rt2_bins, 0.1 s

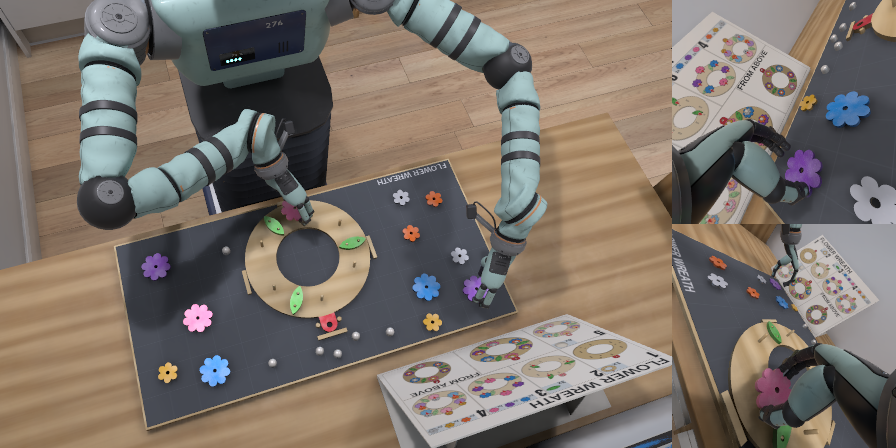R 351 1 68, 0 0 -100, 92 38 0, 46, tips 13 11 104, 20 69 105, 6 69 105. L 616 313 50, 0 0 -100, -87 50 0, 45, tips 13 -11 104, 20 -68 105, 5 -68 105. Base. Camera 848 -121 1128, -38 17 -91, 30 95 5

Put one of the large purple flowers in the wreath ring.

0 127 128 127 128 128 128 158 128 128 128 128 128 128 128 128 128 128 128 128 128 128 128 61 128 130 128 128 126 128 128 126 128 128 128 128
